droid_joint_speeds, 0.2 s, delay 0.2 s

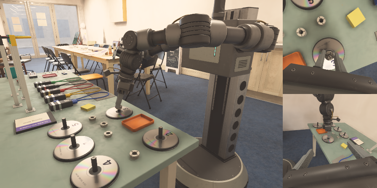R joints 34 58 -12 123 -58 8 -129, 510 -242 192, 45 82 -35, 86 -29 43, 110. L joints 96 1 -103 68 -67 -2 -46, 652 6 46, 28 -12 -95, -40 -92 0, 29. Torso joints 592. Camera 906 703 354, -45 -83 -33, -88 48 -1

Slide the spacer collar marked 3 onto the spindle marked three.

[0.00, 0.00, 0.00, 0.00, 0.00, 0.00, 0.00, 0.00, -0.04, 0.00, -0.02, -0.01, 0.03, -0.02, -0.01, 1.00, 0.000]
